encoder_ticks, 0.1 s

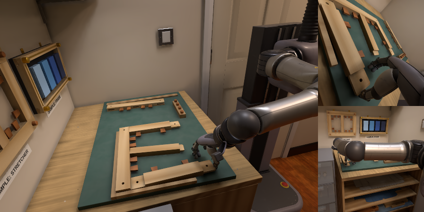R joints 91 5 -84 83 53 -72 77, 307 -547 26, 3 -1 -100, -92 -39 -2, 53, tips 5 6 104, 21 71 104, 6 72 104, -9 34 55. Torso joints 718. Base. Camera 688 -738 449, -87 14 -46, 19 98 -8
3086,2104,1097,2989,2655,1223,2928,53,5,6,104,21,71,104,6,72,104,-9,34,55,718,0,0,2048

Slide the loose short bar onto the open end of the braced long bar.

3071,2177,1110,2885,2660,1129,3062,42,15,8,105,20,72,105,6,71,105,-9,34,55,716,0,0,2048
